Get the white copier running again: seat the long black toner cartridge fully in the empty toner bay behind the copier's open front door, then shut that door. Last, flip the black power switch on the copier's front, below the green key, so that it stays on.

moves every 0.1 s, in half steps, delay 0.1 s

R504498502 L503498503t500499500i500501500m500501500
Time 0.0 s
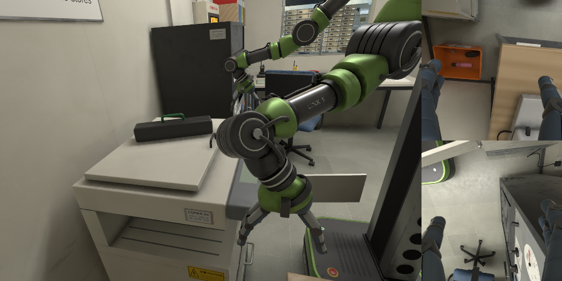C526 R542597531500600500403500525126t500425646i512574647m488574647e604510515 L529597324500600500597500475126t500575645i512426647m488426647e587516365

R492518486503496509500 L489500505501508504500t500495500i500505500m500505500
R476548462509492522500 L466506510504522513500i500505500m500505500
R465568440513486534500 L444508517505534520500t500495500i500505500m500505500
R465568428511484541500 L434506523508540523500t500497500i500502500m500502500
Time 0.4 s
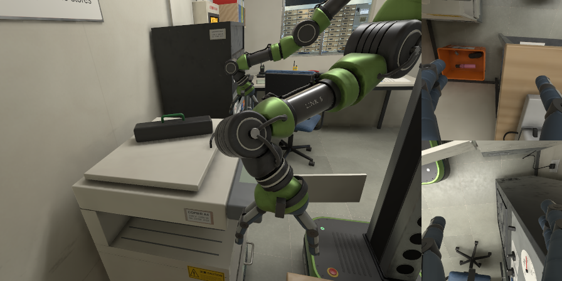C526 R539603526491600504403490521126t500425646i512574647m488574647e605512512 L525598325495600502594505466122t500570646i512431647m488431647e586516366

R478548430504482543500 L433496530506542524500t500493502i500505501m500505501
R498524436497482541500 L435486536506544524500t500498500i500502500m500502500
R524492444492482538500 L441476542506544524500t500492502i500506502m500506502
R551464449486480535500 L443468548508542523500t500502499i500499499m500499499
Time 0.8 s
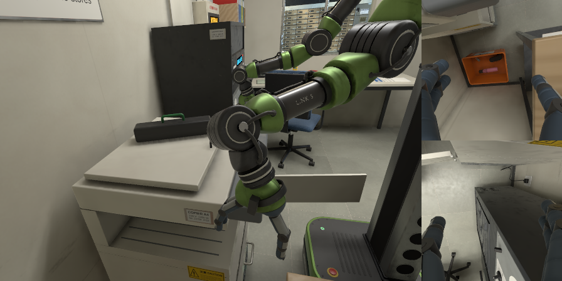C526 R536609515468595503406468511126t500425646i512574647m488574647e619524505 L513597331483598509581519444113t500565647i512435647m488435647e586516368

R572440448482480536500 L446460551506542521500t500494501i500505501m500505501
R585424445481478535500 L447452555505542523500t500500499i500500499m500500499
R590414440479478536500 L451446562505542523500t500503499i500498499m500498499
R590410438479476536500 L457438565506542524500
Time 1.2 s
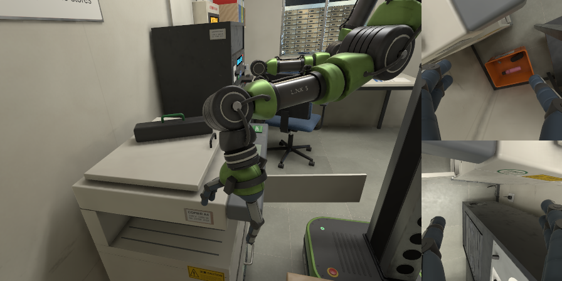C526 R548597505450586488413450504126t500425646i512574647m488574647e646535501 L503590340474595518562530428109t500563646i512437647m488437647e588519372

R590410438479476536500 L461432570506542524500t500504499
R588410439481478535500 L464430572506544524500
R588408442481478532500 L467428573506542524500
R587408443479478530500 L467430573506542524500
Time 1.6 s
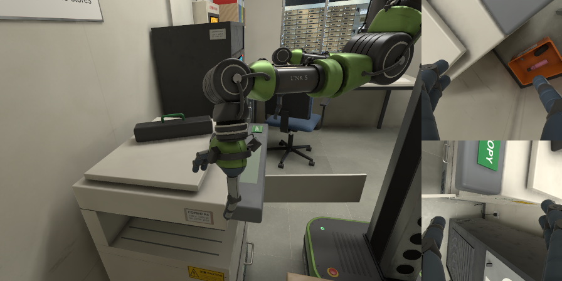C526 R562582494437572472425434500126t500425646i512574647m488574647e670537498 L496578352467590528537540416115t500567646i512434647m488434647e591522376

R587406446479476528500 L467428573506542524500
R586406449478476526500 L467430573505542526500
R588406450479476525500 L467430573505542526500
R588406450480476522500 L468432571505542526500
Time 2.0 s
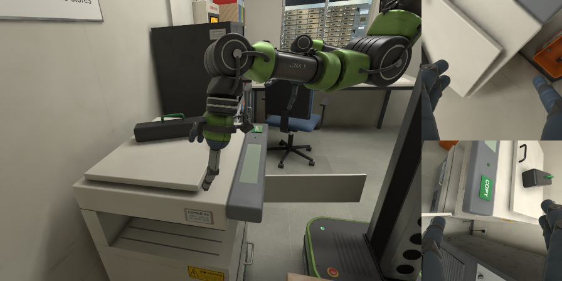C526 R576566485431558456436423499126t500425646i512574647m488574647e687535495 L490567364463584539510546412115t500567645i512434647m488434647e592523379

R583410454481478521500 L467430573505542526500
R575418460482480519500 L467430573505540528500
R560436468485482517500 L465430571505540528500
R543454476488486514500 L467430573505540528500
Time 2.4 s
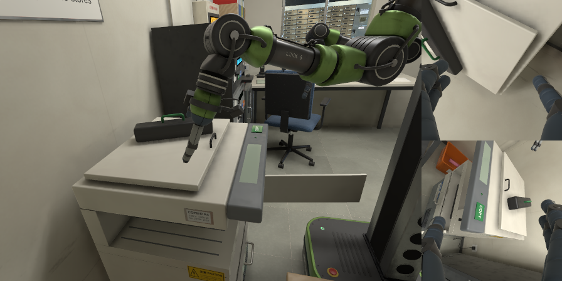C526 R589551477431545443445416500126t500425646i512574647m488574647e700532492 L484555376461577551482547414116t500567645i512434647m488434647e591523381

R527472485 L467430573505540528500
L467430573505540528500
R507494499 L468432574505542528500
L468430574505542526500
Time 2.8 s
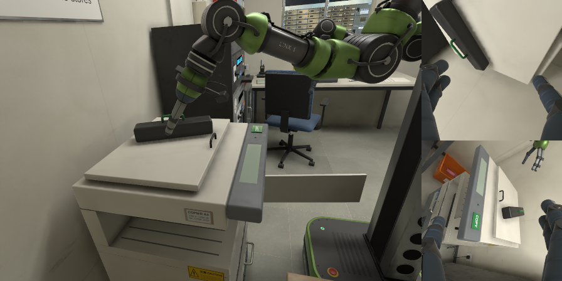C526 R592548475432541439448415501126t500425646i512574647m488574647e703531490 L478544389463570561455544423116t500567645i512434647m488434647e589521382

L469430573505540526500
L469430573505540526500
L472430573505540528500
L472428573505540528500
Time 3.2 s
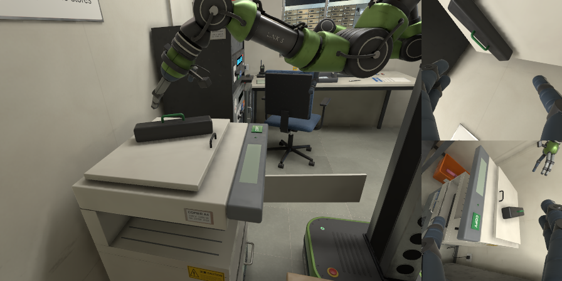C526 R592548475432541439448415501126t500425646i512574647m488574647e703531490 L473532401469563571432537437116t500567645i512434647m488434647e583518384

L472428573505540528500
L472430573505540528500
L472430573505540528500
L472430573505540528500
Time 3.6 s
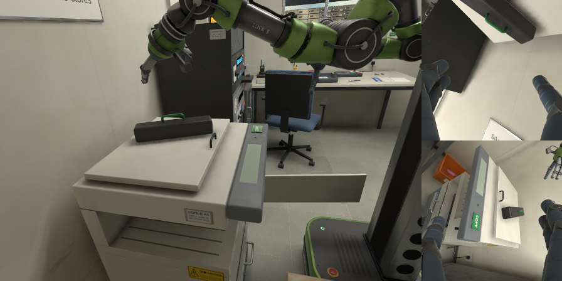C526 R592548476432541439448415501126t500425646i512574647m488574647e703531490 L468520414477557579414526456116t500567645i512434647m488434647e577512385

L475434570505538526500
L478440564504534524500
L484450550504528521500
L489462538504520516500
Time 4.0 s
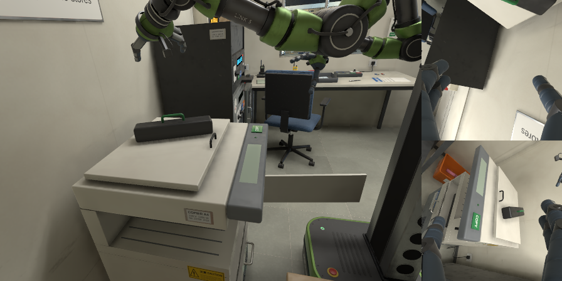C526 R592548476432541439448415501126t500425646i512574647m488574647e703531490 L464510425487553584404514476116t500567645i512434647m488434647e570506387

L495476521503512509500
L498488510
hold
hold
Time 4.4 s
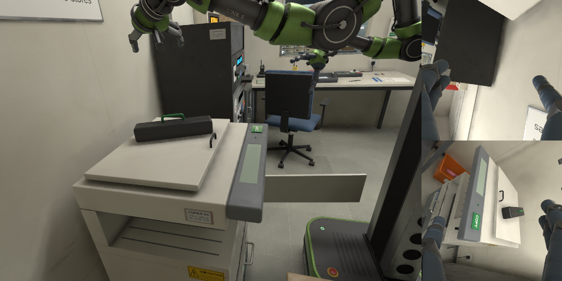C526 R592548476432541439448415501126t500425646i512574647m488574647e703531490 L462507427489551585402510481116t500567645i512434647m488434647e568503388

hold
hold
L504498502
R504498502 L507496502
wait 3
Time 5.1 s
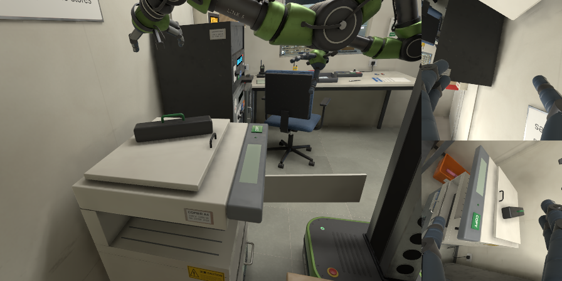C526 R592548476432541439448415501126t500425646i512574647m488574647e703530490 L463507428489551585402510481116t500567645i512434647m488434646e569504388

R503500500
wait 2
R503502500 L503500500
R503508500e497510500 L503508500e499508501
R503520500e497522500 L503520500e499520501
R503534500e497538500 L503534500e499534501
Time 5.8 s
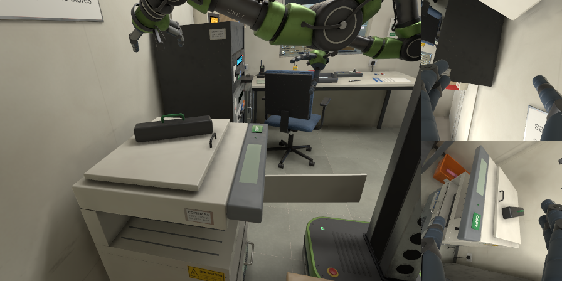C526 R592549476432541439448415501126t500425646i512574647m488574647e703532490 L463508427489551585402510481116t500567645i512434647m488434647e569505388

R503546500e497548500 L503544500e499544501
R501558501e499552499 L501556501e500552500
R501564501e500554500 L501562501e501556501
R501562501e499554499 L504560502e501556501
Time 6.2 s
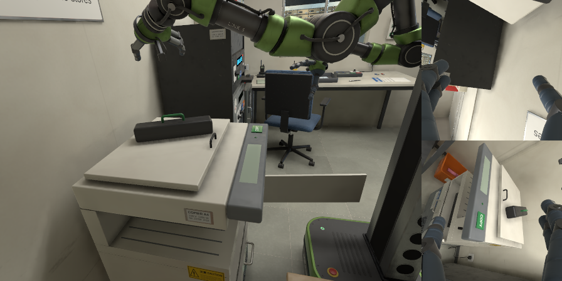C526 R592557476432541439448415501126t500425646i512574647m488574647e703540490 L463516427489551585402510481116t500567645i512434647m488434647e569513388

R503556500e499554499 L504556502e500554500
R503552500e497554500 L504552502e500552500
R503550500e497554500 L503548500e497550500
R503550500e497554500 L503550500e499552501
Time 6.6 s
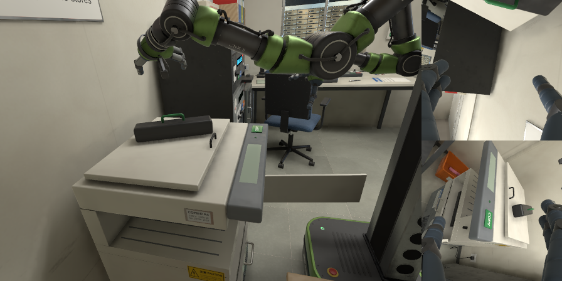C526 R592566476432541439448415501126t500425646i512574647m488574647e703546490 L463525428489551585402510481116t500567645i512434647m488434647e569520388

R503552500e497554500 L503552500e499552501
R503552500e497554500 L503552500e499552501
R503552500e497554500 L503552500e499552501
R503550500e497554500 L503548500e499552501
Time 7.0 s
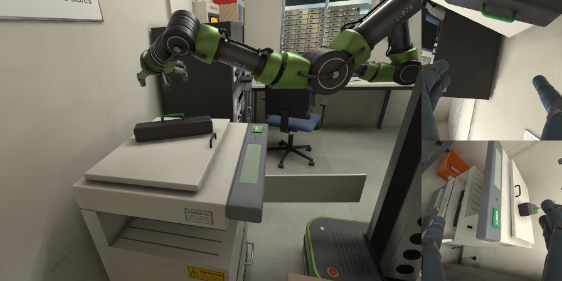C526 R592576476432541439448415501126t500425646i512574647m488574647e703557490 L463535427489551585402510481116t500567645i512434647m488434647e569531388

R503550500e497554500 L503548500e499552501
R503552500e497554500 L503548500e499552501
R501554501e497554500 L503552500e499552501
R501552501e497554500 L504552502e499552501
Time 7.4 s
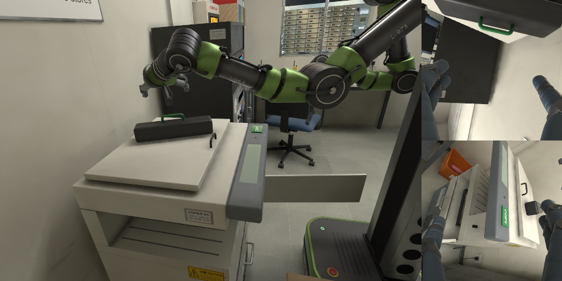C526 R592583475432541439448415501126t500425646i512574647m488574647e703564490 L463543427489551585402510481116t500567645i512434647m488434647e569538388

R501552501e497554500 L504550502e499552501
R503550500e497554500 L503550503e499552501
R503552500e497554500 L501550501e497552500
R503548500e497556500 L501548501e497550500
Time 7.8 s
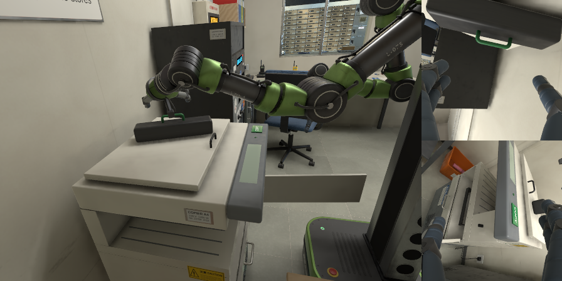C526 R592593476432541439448415501126t500425646i512574647m488574647e703575490 L463553428489551585402510481116t500567645i512434647m488434647e569549388

R503542500e494556500 L503540500e497550500
R501532501e494546500 L503530500e497540500
Re494530500 L503516500e497524500
R501508501
